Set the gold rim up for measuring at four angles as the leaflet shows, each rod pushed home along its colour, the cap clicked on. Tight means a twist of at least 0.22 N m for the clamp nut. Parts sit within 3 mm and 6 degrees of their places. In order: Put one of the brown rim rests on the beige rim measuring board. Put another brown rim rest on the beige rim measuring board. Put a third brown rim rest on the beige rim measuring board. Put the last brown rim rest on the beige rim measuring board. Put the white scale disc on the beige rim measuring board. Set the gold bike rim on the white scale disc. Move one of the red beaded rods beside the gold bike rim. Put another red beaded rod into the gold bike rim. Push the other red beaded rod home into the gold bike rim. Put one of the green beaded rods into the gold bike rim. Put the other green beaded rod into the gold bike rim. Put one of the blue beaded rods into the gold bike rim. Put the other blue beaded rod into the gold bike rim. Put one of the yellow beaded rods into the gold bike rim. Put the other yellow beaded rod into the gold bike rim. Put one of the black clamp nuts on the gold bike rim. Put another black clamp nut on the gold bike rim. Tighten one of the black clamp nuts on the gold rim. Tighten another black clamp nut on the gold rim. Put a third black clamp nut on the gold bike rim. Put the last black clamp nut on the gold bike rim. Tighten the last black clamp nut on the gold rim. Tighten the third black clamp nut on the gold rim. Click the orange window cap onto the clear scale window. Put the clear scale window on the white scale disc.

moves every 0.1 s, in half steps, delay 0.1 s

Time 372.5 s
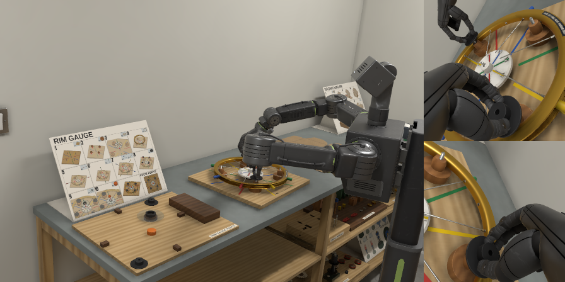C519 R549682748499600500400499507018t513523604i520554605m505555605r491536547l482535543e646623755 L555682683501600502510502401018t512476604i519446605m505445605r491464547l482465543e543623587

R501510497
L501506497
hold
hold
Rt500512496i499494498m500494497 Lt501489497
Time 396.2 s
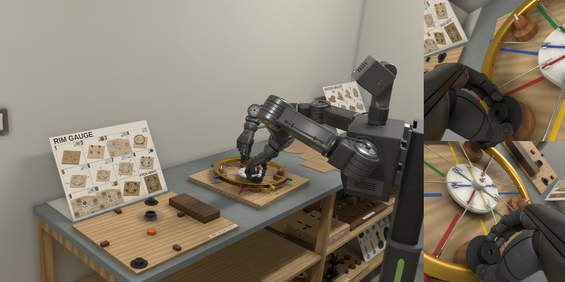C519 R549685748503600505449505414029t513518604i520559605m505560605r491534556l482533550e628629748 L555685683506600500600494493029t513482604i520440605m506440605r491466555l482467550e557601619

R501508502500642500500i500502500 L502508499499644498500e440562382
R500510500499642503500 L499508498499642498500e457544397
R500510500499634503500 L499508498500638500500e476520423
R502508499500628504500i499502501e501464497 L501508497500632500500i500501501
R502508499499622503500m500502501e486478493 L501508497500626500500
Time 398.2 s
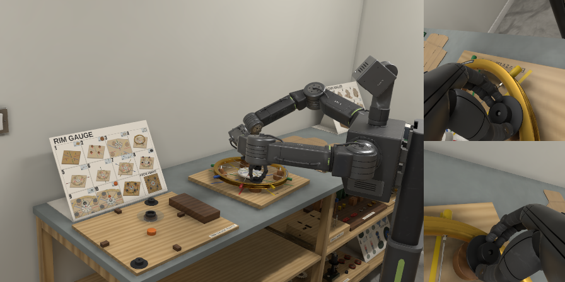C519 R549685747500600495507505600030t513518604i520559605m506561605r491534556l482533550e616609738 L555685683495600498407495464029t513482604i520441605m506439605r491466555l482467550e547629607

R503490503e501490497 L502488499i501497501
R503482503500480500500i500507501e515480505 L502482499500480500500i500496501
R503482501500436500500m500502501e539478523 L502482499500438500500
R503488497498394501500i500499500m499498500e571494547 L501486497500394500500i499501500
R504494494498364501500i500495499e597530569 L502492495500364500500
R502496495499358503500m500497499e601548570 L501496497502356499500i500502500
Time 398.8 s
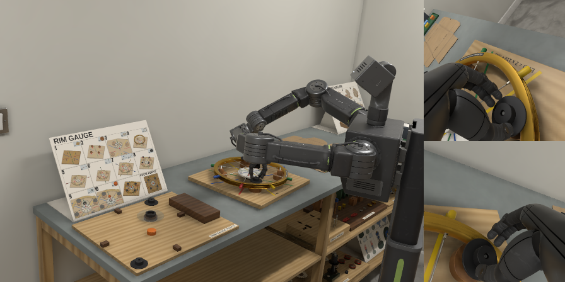C519 R549683748502600494482506598034t513518604i520566606m506563606r491534556l482533550e622606741 L555683683495600496419493442031t513482604i520437606m506439605r491466555l482467550e545626601

R502496499501366502500 L502496499504364499500
R501496502501376504500 L503498501506376498500
R502498499501382502500 L503498497504382499500e525404520
R501498497499384503500 L505498496502384499500e514454518
R501498497499382503500 L503498497502382499500
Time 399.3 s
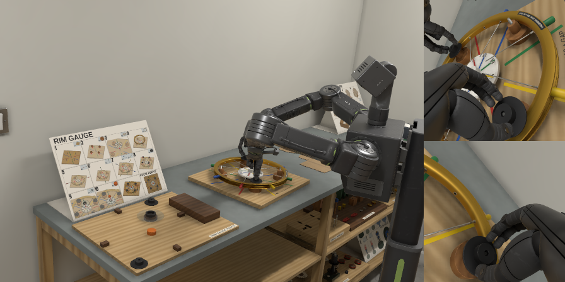C519 R550683747507600498413507548030t513518604i520561605m506561605r491534556l482533550e638613751 L555683683499600493495493400030t513482604i520439606m506439605r492466555l482467550e547607595

R499496498500376504500 L500496500504374500500
R498498501497370503500 L496496501503366503500
R498498501497362503500 L498496501503358503500e519504579
R500498500497356503500 L500498500501352504500e533492599
R500496496495350504500 L501498497501348502500e556466618
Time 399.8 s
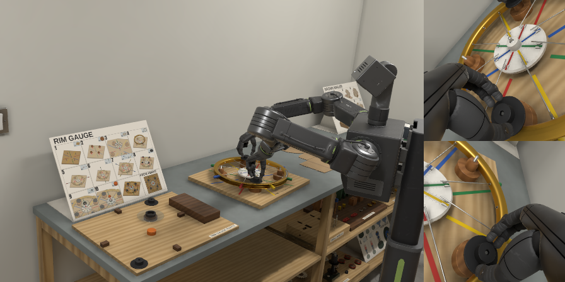C519 R550683748508600503406509467030t513518604i520561605m506561605r491534556l482533550e640621753 L555683683505600495571493430030t513482604i520439606m506439605r491466555l482467550e548606602

R501498493495352504500 L502500495499350503500e562470617
R501508491497388503500 L502508495499386503500
R501520491496438501500 L503520497499436503500e521518552
R501522493500512500500 L503522497499512503500e504502509
R501514497502576499500 L503516497498576501500e487488467
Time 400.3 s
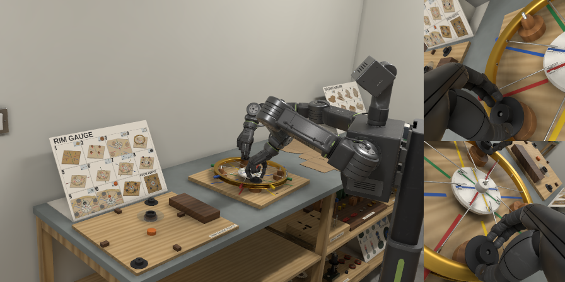C519 R549684748501600505463505407030t513518604i520561605m506560605r491534556l482533550e625629746 L555684683506600501599494509030t513482604i520439606m506439605r491466555l482467550e557602621

R502508499502622499500 L503508497498624501500e461508423
R503508501502642499500i500501501m500501501e594474540 L504508499497644499500e438546389
R501508502500646500500e578464529 L502508499497648499500
R500508500499644503500e550456517 L499508498499646498500
R500510500499636503500e528454506 L501508497499640498500
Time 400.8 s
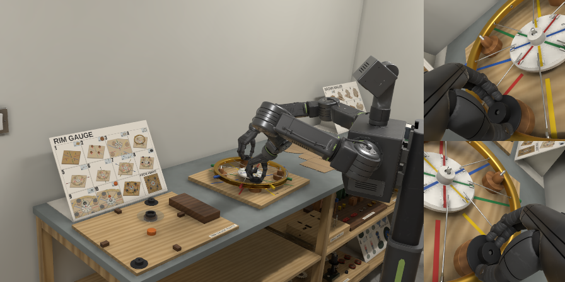C519 R550685747506600504412508452030t513518604i520561605m506560605r491534556l482533550e638625752 L556685683505600497582494443030t513482604i520439605m506439605r492466555l482467550e550605608

R502510499500628504500m499502500e506470500 L503510497499632498500
R503508501499622503500i499501501e490486496 L501508497499624498500i500501500e490510465
R501508502501618502500e473494491 L497508499500618500500e483548468
R501508502501616502500e457496485 L498508501502616499500e474604467
R501510502502620499500m501500500e440490474 L498508501502620499500e473634476
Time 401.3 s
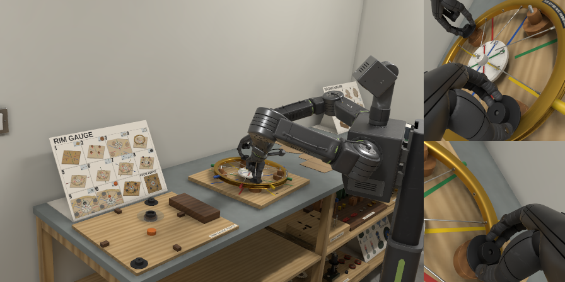C519 R550685747506600497407506536031t513518604i520561606m505561605r491534556l482533550e640619753 L556685683500600493508493401030t513482604i520439605m506439605r492466555l482467550e547607597

R503510501502632499500m501499500e421488465 L499508498501632497500e485634506
R502510499501642497500e401472447 L500508496499644498500i501499501e499610541
R504510500501650497500i499502500e389468432 L502508495499652498500e513580577
R504504500501632497500e398462429 L503502497500636496500e520550582
R503490501504590499500i500503500 L503490497500592496500
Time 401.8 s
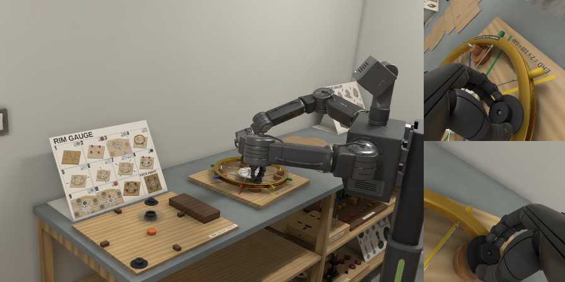C519 R549685747501600493469507595029t513518604i520559605m506560605r491534556l482533550e626615746 L555685683494600495429493430030t513482604i520439605m506439605r491466555l482467550e545628599

R502482499504526499500i500503501e474468474 L502484499501528497500
R502482499502454499500e523470508 L504482499500454500500
R504484499500398500500i500501500e561474534 L504486499501398502500
R504492494500366500500i500499500e589510557 L505492496501366502500
R504496494500356500500i500498500e598538562 L503494497502356499500
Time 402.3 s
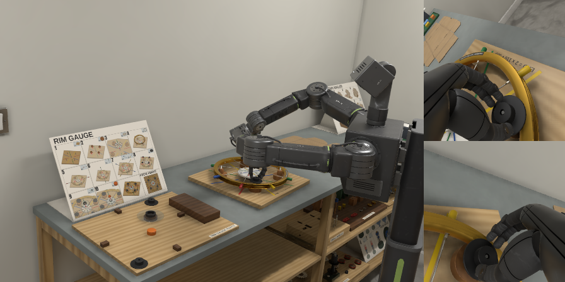C519 R549683748502600494483506598031t513518604i519562606m506560605r491534556l482533550e622609742 L555684683495600496419493442030t513482604i521439606m506439605r491466555l482467550e545628601

R501498497501360502500 L502496499504360499500
R501498502499366503500 L502498499504366499500
R503498501500368504500 L504498499504370499500e511432506
R502496499500368504500 L504496499504368499500
R501496497500366504500 L502496499504364500500
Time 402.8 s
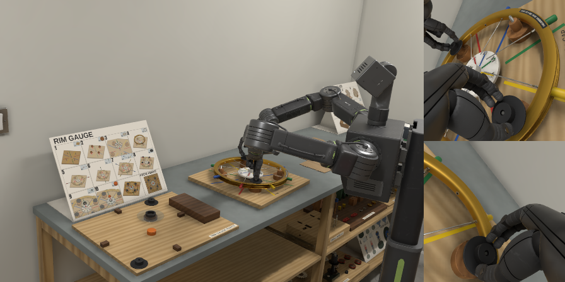C519 R550683747507600497411508544030t513518604i519560606m506560605r491534556l482533550e639614752 L555683683499600492499492400030t513482604i521439606m506439605r491466555l482467550e545612593

R497496499500366504500 L500496500505362502500
R498498501497362503500 L498498501503358503500e517494575
R498498501497356503500 L500498500503354503500e530480596
R501496497495350504500 L502498499501348502500e553452621
R500496494495348504500 L501498497499346503500e572436633
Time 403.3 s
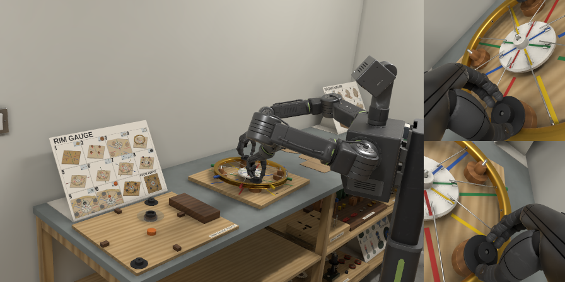C519 R550683748508600504410509456030t513518604i519560606m506560605r491534556l482533550e639623753 L555683683506600496579493439030t513482604i521439606m506439605r491466555l482467550e548610603

R501504493495372504500 L500504496499370503500
R501516491497416503500 L500514496500414504500e535500572
R501522493498482501500e478510487 L503520497499480503500e516500530
R500518496502552499500e539498521 L503518497498552501500e500484489
R504510499502606499500e581482541 L503510497498606501500e474490441
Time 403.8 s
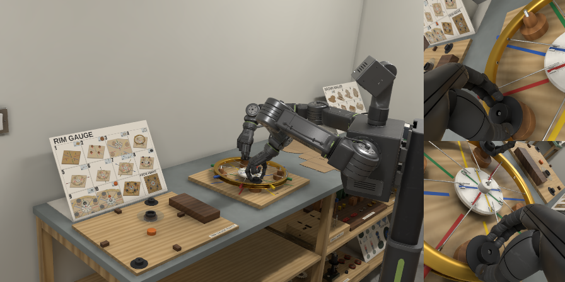C519 R549685748501600505463505407030t513518604i520560606m506560605r491534556l482533550e624630746 L555685684506600501599494509030t513482604i521439606m506439605r491466555l482467550e557603621

R503508501502636499500i500502500e595470544 L506508498497638499500i500499500e444534397
R501508502500646500500 L504508499497648499500e435562380
R498510501499644503500 L499508498499646498500i499501500
R499510498499638503500m499501500 L497508497500640500500
R502508499499630503500e516466502 L500510496499634498500i500501500
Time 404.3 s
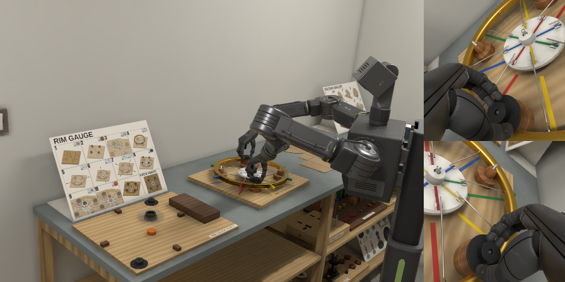C519 R549685748507600503407507463029t513518604i520560605m506560605r491534556l482533550e639623753 L556685683504600496575494434030t513482604i520439605m506439605r491466555l482467550e549607605

R504508499499624503500i500502501e497492499 L501510497499628498500
R503508501501622502500i500503501m500501501 L501508497499622498500
R501508502501620502500 L498508501502618499500e486546482
R499508503503618501500 L498508501502618499500i500502501
R500508500502626499500e430492470 L498508501502628499500
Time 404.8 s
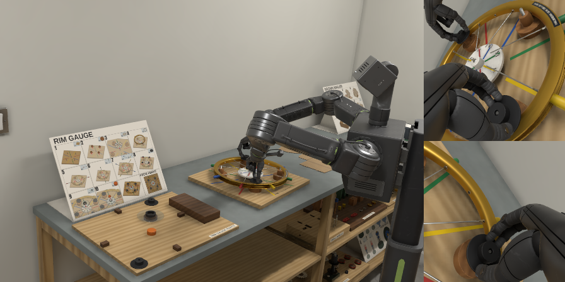C519 R550685747506600497411507545030t513518604i520560605m505560605r491534556l482533550e639618752 L556685683500600493499493400030t513482604i520439605m506440605r492466555l482467550e546609596

R500508500502638499500e411476454 L501508497501640497500
R502508499502646499500m501502501e389456432 L502508495501650497500
R503508501502644499500i499503501e386448419 L503508497501648497500
R503508501504608499500i499504501m501503501e412458430 L503508497501610497500
L502508499
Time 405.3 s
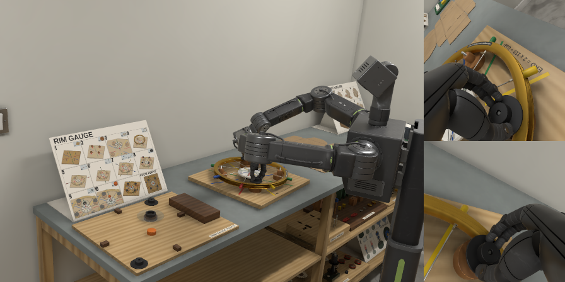C519 R549685747501600493480507598029t513518604i520559605m505559605r491534556l482533550e623613744 L555685683494600496421493440029t513482604i520440606m506439605r491466555l482467550e545627601

R503506501502528499500 L502508499499528498500i501500500
Ri500505502m500504502
hold
Ri500506501
hold
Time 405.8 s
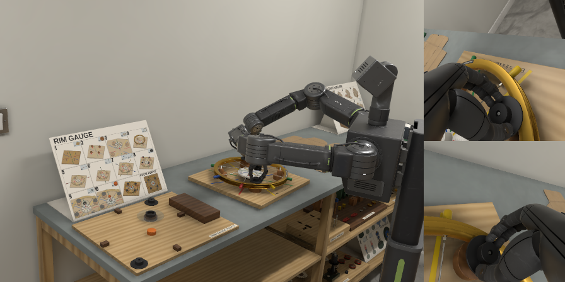C519 R549685747500600495507505600029t513518604i519559606m505560606r491534556l482533550e617609738 L555685683495600498407495464029t513482604i520441605m506439605r491466555l482467550e547629607

R503506503 L500504500i500498500
R503496503e499492496 L500494500
R503486503500494500500i501506501e504484499 L500484500499494503500i500498501
R501482502500460500500m500504501e524478512 L502480499499458503500i500498501m499500501
R502484499500422500500i501500500m500501500e549482530 L502484499501414502500i500500501
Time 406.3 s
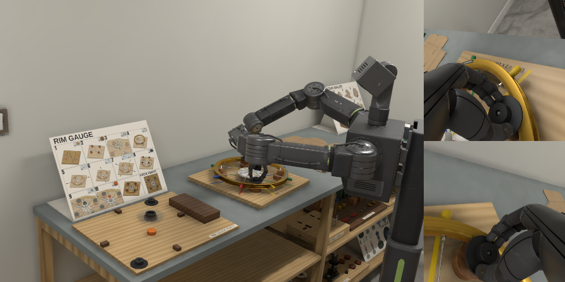C519 R549685747500600495507505600032t513518604i520564606m505562606r491534556l482533550e617608738 L555685683495600498407495464030t513482604i520439605m506439605r491466555l482467550e547629607

R502490495498388501500i500496499m500498499e575508554 L503490497501380502500i500501500
R504496494498374501500e591540567 L503494497502364499500
R503496497499374503500m500498499 L503496497504364499500m501500499
R503498501501378502500i500499500 L502498499506368498500e519380488
R501498502501384504500i500499500 L502498499506376498500e530378516
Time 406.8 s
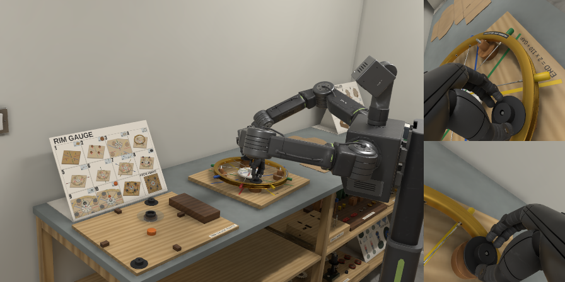C519 R550683747505600495445507583031t513518604i520562606m505561606r491534556l482533550e630610747 L555683683496600493454492412030t513482604i520440606m505439606r492466555l482467550e544618595

R502498499501390502500 L505498496504384499500e523420521
R501498497499392503500 L505498496504386499500e511470517
R501498497499386503500 L501498497502378499500
R499498498499378503500 L498496501503368501500
R498498501499372503500 L498496501503360503500
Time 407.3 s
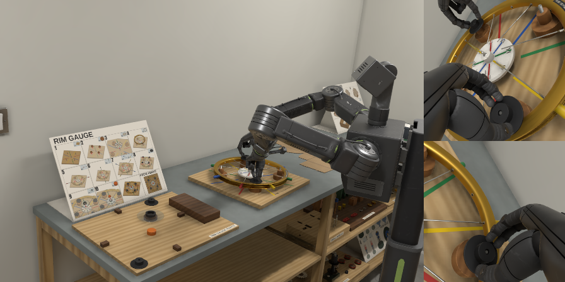C519 R550683747508600499403508521030t513518604i520561606m505561605r491534556l482533550e640614752 L556684683502600493532492405030t513482604i520440606m506439605r492466555l482467550e548604597

R498496501497370503500 L500496500503356503500e523502585
R499496498497368503500 L500498500501354504500e538486601
R500496496497366503500 L501498497501354502500e559464616
R501498493497366503500 L501498497499354503500
R501502493497374503500e398530450 L502500495499364503500e559488599
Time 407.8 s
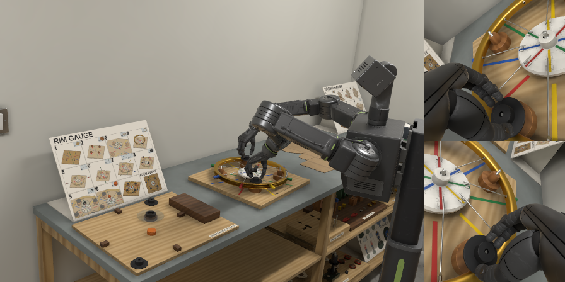C519 R550683748506600505421508439030t513518604i520561606m505561605r491534556l482533550e636624752 L555683683507600499595493471030t513482604i520440606m506439605r492466555l482467550e553603613

R501512493496410501500 L505512496499402503500
R500522494498458501500 L505522496498456501500
R500520496502530499500 L503520497498528501500e486520491
R503512497502588499500 L503512497498588501500e468506452
R504508499502628499500 L504510499499628498500e454506422
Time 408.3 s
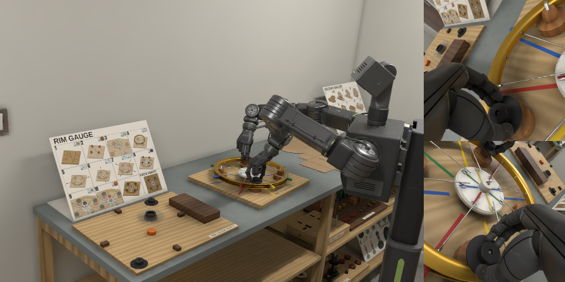C519 R549685748502600505461505408030t513518604i520560605m505560605r491534556l482533550e625628746 L555685683505600502596495526030t513482604i520440606m506439605r491466555l482467550e560602625

R503508501500644500500 L504510500499646498500e438532393
R501508502499644503500i499502500e568454525 L502508499497646499500e435550381
R500508500499640503500e546448512 L501508497499642498500
R499510498499636503500e523462504 L499510498499638498500
R502508499499634503500i499501501e502484499 L501510497497636499500
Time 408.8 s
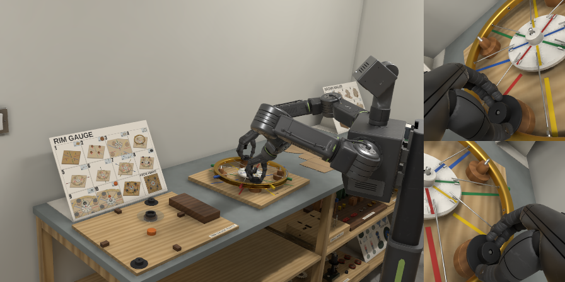C519 R550685748507600503404507473030t513518604i520561605m505560605r491534556l482533550e640620753 L555685683504600497581495441030t513482604i520439605m506439605r492466555l482467550e550606607

R502508499499630503500 L503510497497632499500
R501508502501624502500m500501501 L503510497499624498500
R499508503503620501500 L499510498500618500500i500501500e484548470
R499508503503620501500i500500501e435492472 L497510499502620499500e476590473
R501508502502626499500e421490463 L497508499502626499500
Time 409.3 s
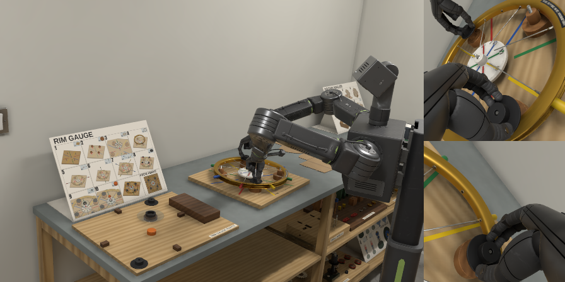C519 R550685747505600496417506555030t513518604i520561605m505560605r491534556l482533550e638618752 L556685683500600493507493400030t513482604i520440605m506439605r491466555l482467550e547607597

R502508499502632499500m500502501e406478449 L499508498501634497500
R504510500501642497500e392462429 L501508497501644497500
R504508500501622497500e399458426 L503508497501626497500
R504508500501584497500e430470444 L504508499501586497500
Ri499503501m500502501
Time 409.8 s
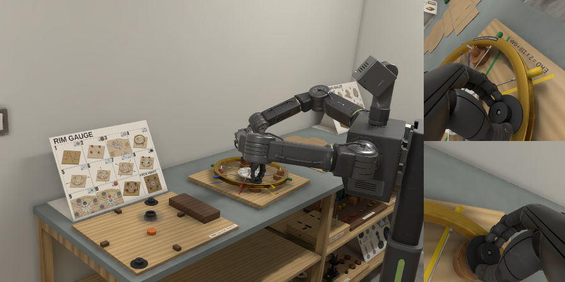C519 R549685747500600493489507599029t513518604i520559605m505560605r491534556l482533550e621612742 L555685683495600496428494431030t513482604i520439605m506439605r492466555l482467550e545626599

hold
R504508500i499504500
Ri499505500 Li501499501
Rm499502500
R504500500 L501500497m499500501
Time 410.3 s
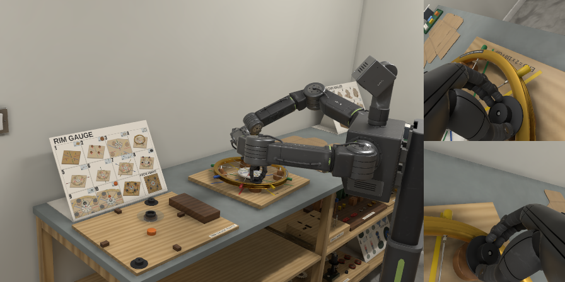C519 R549685747500600494507506600029t513518604i519559605m506561605r491534556l482533550e617610738 L555686683496600497417495445029t513482604i520441605m506439605r492466555l482467550e545628602

R504488500i500504501e498486494 L501488497m500500501
R503482501500478500500i500504501 L499482498498478501500i500497501
R503482501501436502500m501500500 L499482498498434501500
R504494499501420502500i501499500m501499500 L501494497500416500500i500500499e492466454
R505512496501436502500i501497499 L503512497502432499500i500501499
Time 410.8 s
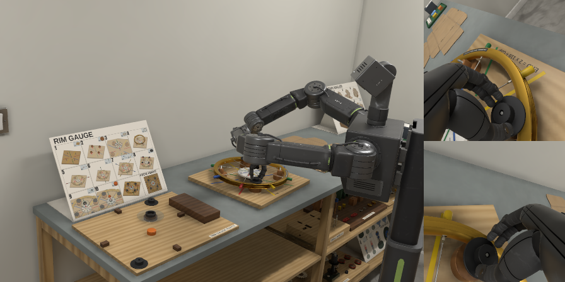C519 R549684748501600494497506600032t513518604i519564606m505562605r491534556l482533550e619607739 L555684683495600496423494437030t513482604i520438606m506439606r491466555l482467550e545626600

R503522497500488500500m500499500e496512501 L506522498502488499500
R499520498500550500500m500499500e456508470 L501520497502554499500
R497512499500576500500e440506457 L499512498502582499500
R501508497500564500500 L501508497501568497500
L501508497m500499500
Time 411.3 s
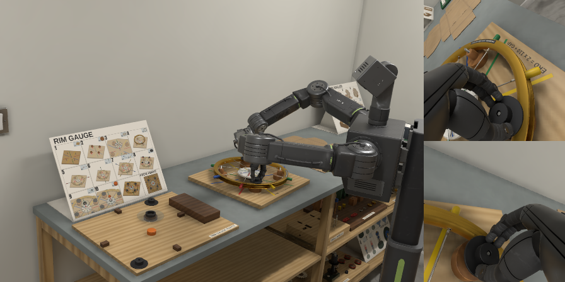C519 R549685748501600494491506599029t513518604i520559605m506561605r491534556l482533550e619607739 L555685683495600496426494433030t513482604i520439605m505440605r491466555l482467550e545627599

hold
Ri499503501m499499501
Li500501501
L501508497499502503500
Rm499499501 Lm500498501
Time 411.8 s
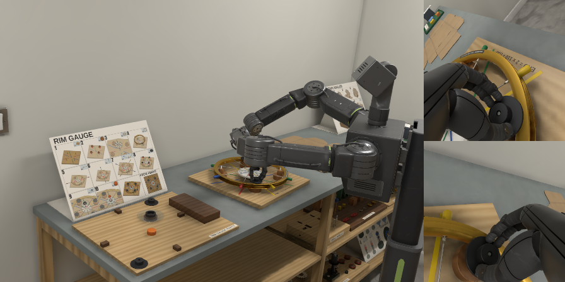C519 R549685748500600495506505600030t513518604i520559605m506561605r491534556l482533550e616607737 L555686683496600498417496445029t513482604i520439605m505440605r492466555l482467550e545629602

Ri500503501 Lm500499500
Rt500498500i500506501m499501501 Lt500502500i501498500m500498500
R504506499 L499506498
R504504499i500507501m499502501 L499502498i501497500
R504498499 L501496497
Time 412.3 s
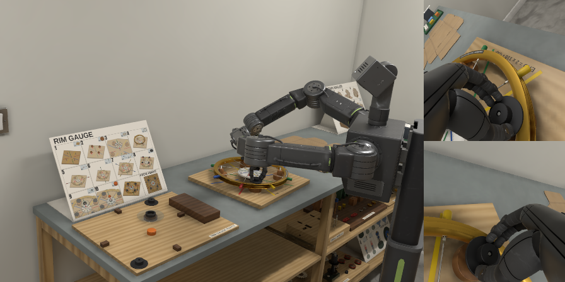C519 R549685748500600495506505600031t513517604i519560605m505562605r491534556l482533550e616607737 L555686683496600498416495445032t513483604i520439605m505438605r492466555l482467550e545629602

R504492500i500507501 L501490497i501498501
R504488500i501507500 L502486499
R503486501500496500500m500501500 L502484499498494501500
R502488499500484500500i500498499 L504490499500482500500i499501499
R501494497500458500500i500495500m501500499 L503494497500456500500e496480474
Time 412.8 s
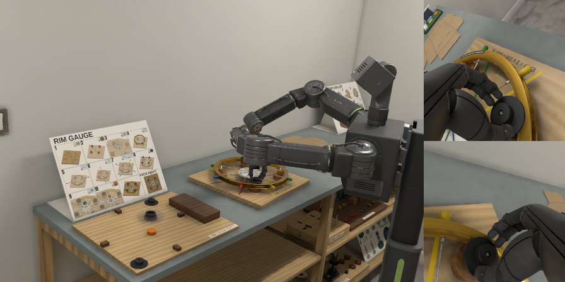C519 R550684748500600494506506600037t513516604i520568606m505563606r491534556l482533550e617607737 L555684683495600497417494445034t513483604i521436606m506437605r492466555l482467550e545628602

R501498497500424500500 L501498497500424500500
R502500495500396500500e572526557 L499498498500398500500
R503498497500380500500e590548569 L501498497500384500500
R504498499498376501500 L504498499502380499500
R503498501499378503500 L504498499502382499500
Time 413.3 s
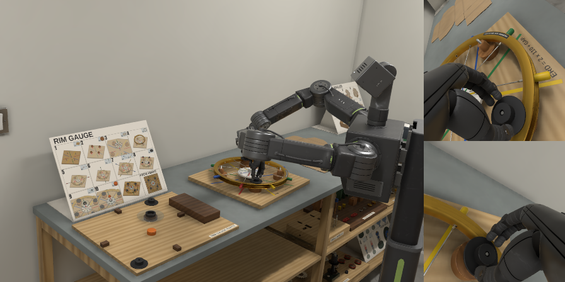C519 R549684747504600495459506591034t513516604i520563606m505563605r491534556l482533550e627608745 L555684683497600494452493412034t513484604i520437605m505437605r492466555l482467550e544620595

R503498501499380503500 L504498499502382499500e522414517
R501496497499378503500 L503498497502380499500
R501496497499376503500 L501498497504378500500
R499496498500374504500 L498496501505374502500
R498496501500374504500 L498496501503372503500
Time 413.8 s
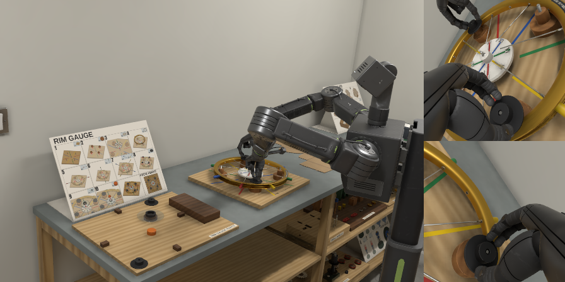C519 R550684747508600498405508531034t513516604i520563606m505563605r491534556l482533550e640614752 L556684683502600492530492405034t513484604i520437605m505437605r491466555l482467550e548604597

R498496501500372504500 L498496501503372503500e516508571
R500498500497372503500 L502498499501372502500e528494586
R500498496497372503500 L501498497501374502500e543478597
R501498493497372503500e424540470 L503498497499388503500e553464595
R501496493497370503500 L503498497499422503500
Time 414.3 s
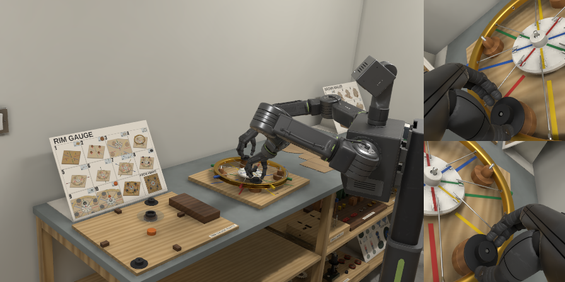C519 R550684748506600504414508449034t513516604i520563606m505563605r491534556l482533550e638624752 L555684683506600498591493460034t513484604i520437605m505437605r491466555l482467550e552604610

R501496493496384501500
R500496494498420501500 L500504496
R500500494 L500506496
R502504495 L500506496
R504506499
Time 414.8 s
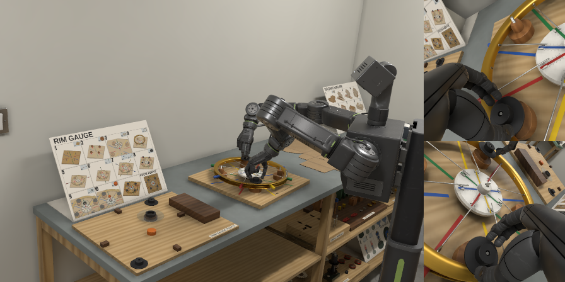C519 R549684748502600505465505406034t513516604i520563606m505563605r491534556l482533550e624629746 L555684683506600500600494492034t513484604i520437605m505437605r492466555l482467550e557601619

hold
R501502497
hold
hold
hold
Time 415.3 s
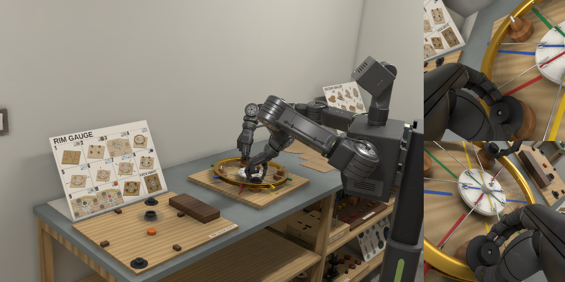C519 R550685748502600505467506406034t513516604i520563606m505563605r491534556l482533550e623629745 L555685683506600499600494493034t513484604i520437605m505437605r491466555l482467550e557601619

hold
Rt500504500i500494500m500496500 Lt500496500i500503500m500504500
Rt500505500i500493500m500495500 Li500504500m500505500
Ri500493499m500495500 Lt500496500m500505500
Rt500504500i500495499m500495500 Lt500496500i500504500m500505500
Rt500504500i500498499m500495500 Lm500505500
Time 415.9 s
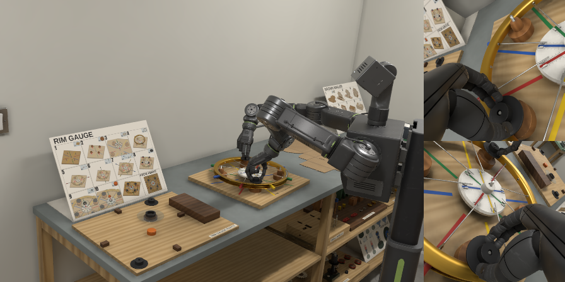C519 R549685748502600506467506406025t513520604i520557606m505559605r491534556l482533550e623629745 L555685683506600499600494493026t513480604i520441605m505442605r492466555l482467550e557601619

Rt500504500m500499500 Lt500496500i500504500m500505500
Rt500504500m500501500 Lt500499500i500504500m500500499
Rt500502500m500497499 Lt500501500m500499499
Rt500506498i499495499m500493498r500500499l500500499 Lt500496499i500501500m500504499
Rt501512496i499492498m499491497r500500497l500500498 Lt500490498i499503499m499507499r500500498l500500499
